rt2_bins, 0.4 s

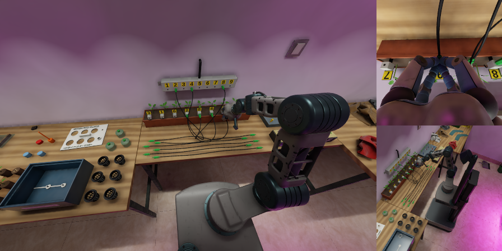R 576 -184 128, 59 -3 -81, 62 66 42, 1, tips 0 -13 160, 14 0 160, 0 7 158, -9 0 159. Base. Head -8 50. Camera 16 152 726, 64 -9 -77, -14 -99 0

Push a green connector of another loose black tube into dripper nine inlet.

0 136 128 128 128 128 128 255 128 130 126 125 128 124 128 125 124 132 128 124 128 128 128 128 128
